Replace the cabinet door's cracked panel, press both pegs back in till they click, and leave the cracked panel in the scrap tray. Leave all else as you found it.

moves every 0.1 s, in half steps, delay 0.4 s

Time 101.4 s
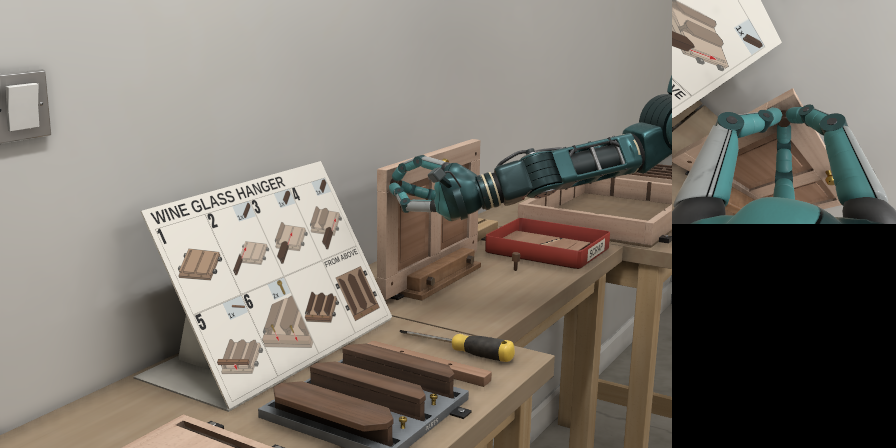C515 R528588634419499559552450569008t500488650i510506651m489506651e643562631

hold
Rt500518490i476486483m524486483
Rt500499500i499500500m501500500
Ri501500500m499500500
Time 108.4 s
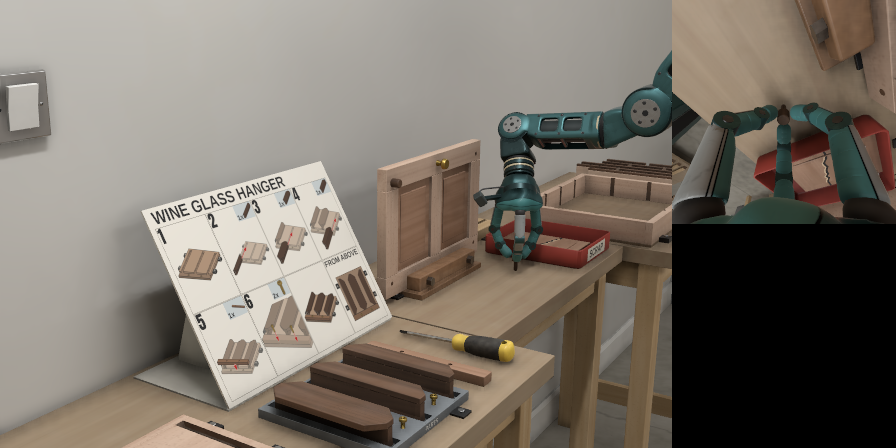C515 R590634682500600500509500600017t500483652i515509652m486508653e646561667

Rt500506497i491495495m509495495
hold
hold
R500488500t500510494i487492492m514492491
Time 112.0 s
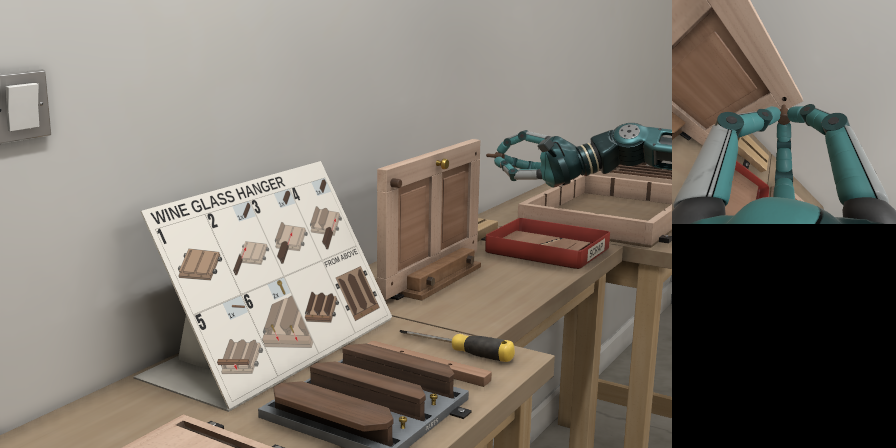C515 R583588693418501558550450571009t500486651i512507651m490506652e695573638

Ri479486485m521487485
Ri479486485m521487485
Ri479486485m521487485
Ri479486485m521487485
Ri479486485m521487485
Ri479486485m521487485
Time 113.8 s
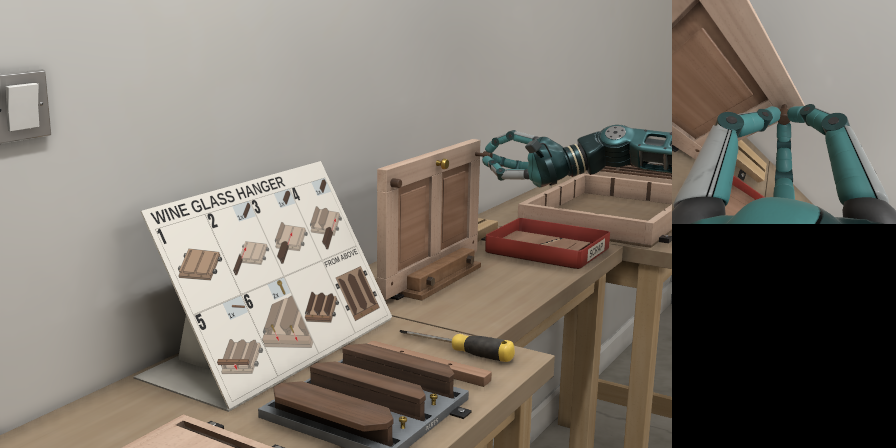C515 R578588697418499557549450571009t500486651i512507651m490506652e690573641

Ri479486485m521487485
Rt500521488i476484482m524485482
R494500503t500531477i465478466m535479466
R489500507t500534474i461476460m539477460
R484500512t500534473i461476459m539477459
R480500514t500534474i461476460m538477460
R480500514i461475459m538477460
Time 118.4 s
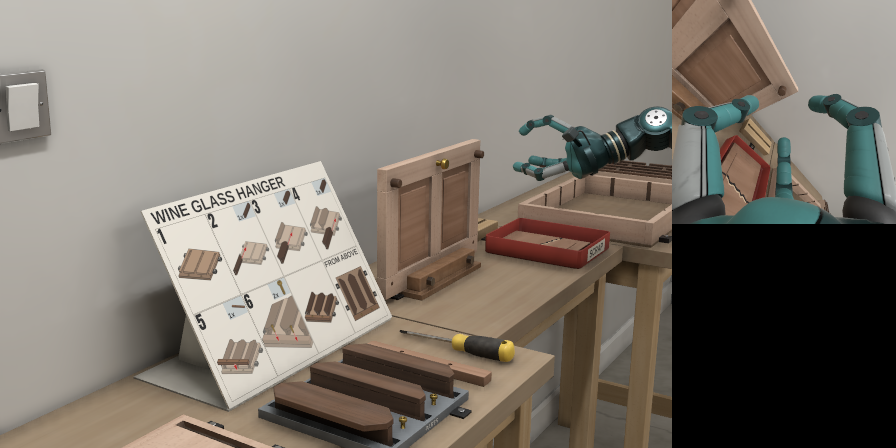C515 R595584685419511557545450574068t500457652i536521652m463521652e705570632

R507498495498500499500
hold
hold
hold
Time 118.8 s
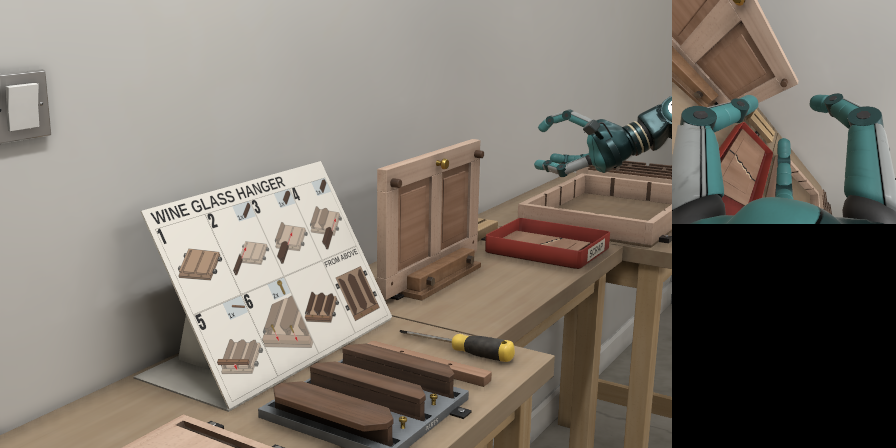C515 R603582679419517557543451576070t500457652i537522652m463522652e714567628

hold
hold
hold
hold
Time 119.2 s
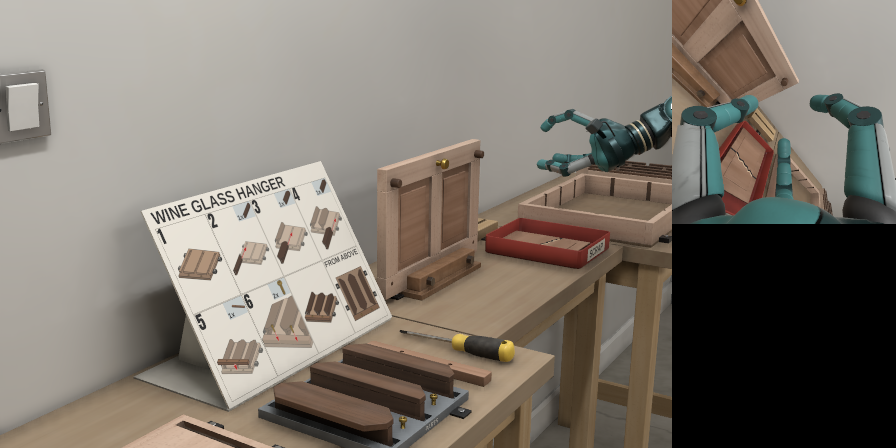C515 R603582679419518557543451576070t500457652i537522652m463522652e715566627

hold
hold
hold
hold
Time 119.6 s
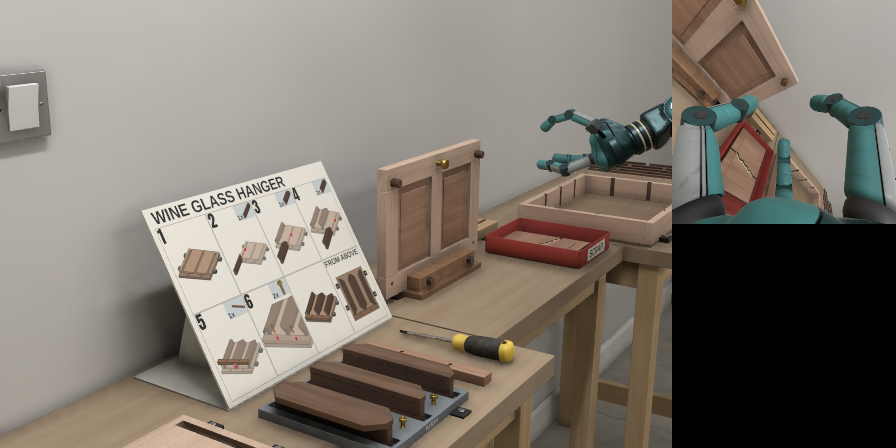C515 R603582679419518557543451576070t500457652i537522652m463522652e715566627

done
